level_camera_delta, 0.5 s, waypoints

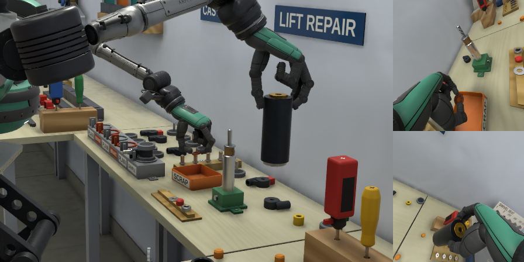R 149 210 1120, 1 100 -1, 98 -1 18, 44, tips 16 17 124, 24 76 125, 6 77 125, -10 43 56, -22 41 51. L 11 451 1620, 11 99 -6, -90 13 41, 11, tips 18 -28 107, 17 -64 109, 6 -45 63, -10 -43 56, -22 -42 51. Camera 535, 0 23 97, 100 -2 0

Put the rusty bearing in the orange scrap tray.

R500498500500500500485t501524494i499489498m501487496r500500500l501499501 L493542516502511498489t499499498i501504498m500500501r499500500l500500500
